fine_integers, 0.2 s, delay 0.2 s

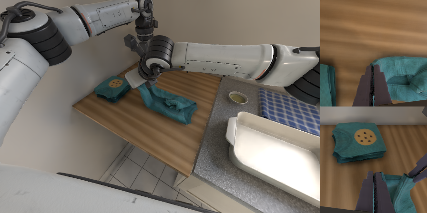R 508 198 109, 45 51 -73, 80 -59 8, 4. L 608 161 102, 0 -4 -100, -8 -100 4, 4. Base. Head 12 49. Camera 147 16 403, 65 13 -75, 20 -98 0
50837,19774,10876,-23921,-12568,-9988,372,60768,16135,10162,30989,-1260,99,391,0,0,0,2017,8493

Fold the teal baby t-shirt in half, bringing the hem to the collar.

49704,16162,13883,-23650,-12496,-10113,419,59719,12718,13168,31294,-1742,212,431,-5,2,-1,2018,8491
